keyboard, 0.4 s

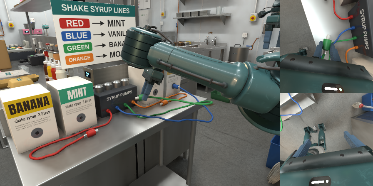R 589 85 821, 0 100 0, 85 0 52, 110. L 11 269 698, -37 92 -11, -23 3 97, 24. Base. Camera 390, -1 34 94, 100 2 0

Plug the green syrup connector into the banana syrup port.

L> a81 f1 s58 i1 e14 l1 x24
